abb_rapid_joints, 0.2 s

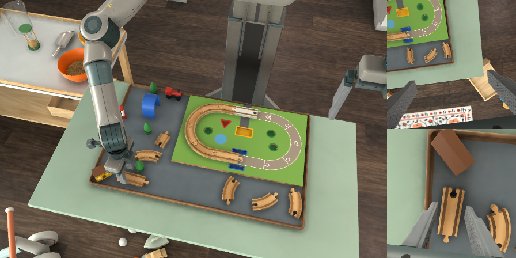R joints 59 37 -83 63 -108 69 -58, 676 -354 48, 0 0 -100, -100 6 0, 49. L joints 113 41 -98 87 107 -98 46, 648 281 550, 0 0 -100, 0 100 0, 128. Torso joints 845. Base. Camera 1173 9 1203, -53 -12 -84, -22 98 -1
T_ROB_R: MoveAbsJ [59.2,37.0,-82.7,63.4,-107.6,69.0,-58.2], vmax, fine, tool0;
T_ROB_R: g_MoveTo 48.8;
T_ROB_L: MoveAbsJ [113.4,41.1,-98.1,86.8,107.1,-98.3,45.8], vmax, fine, tool0;
T_ROB_L: g_MoveTo 128.0;
Set_torso [845.3];
Set_base [0.0,0.0,0.0];

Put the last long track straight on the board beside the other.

T_ROB_R: MoveAbsJ [58.5,36.2,-82.7,61.8,-107.7,68.0,-58.8], vmax, fine, tool0;
